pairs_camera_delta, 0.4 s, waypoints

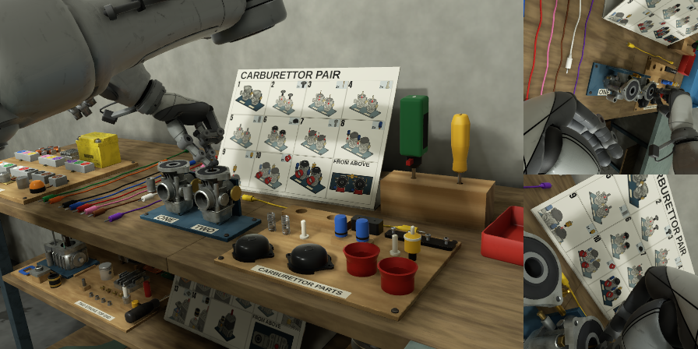R -97 -29 957, 50 87 1, 61 -36 71, 0, tips 17 41 134, 18 56 136, 7 47 74, -11 45 65. L -403 -182 1088, 26 9 -96, -54 -81 -22, 22, tips 15 -31 134, 25 -69 136, 6 -70 135, -11 -70 131. Base. Camera 1204, -8 -95 -30

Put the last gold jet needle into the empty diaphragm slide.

R: position x=+0 y=+4 z=+1 rotation rx=+0.0 ry=-0.1 rz=+0.0 thumb thumb_x=+0 thumb_y=+3 thumb_z=-1 index index_x=+0 index_y=-2 index_z=-1 middle middle_x=+0 middle_y=+0 middle_z=+0 ring ring_x=+0 ring_y=-1 ring_z=+1 | L: position x=+0 y=+0 z=+0 grip=+1 thumb thumb_x=+0 thumb_y=+0 thumb_z=+0 index index_x=+0 index_y=+0 index_z=+0 middle middle_x=+0 middle_y=+0 middle_z=+0 ring ring_x=+0 ring_y=+0 ring_z=+0 | base forward=+0 left=+0 turn_left=+0.0
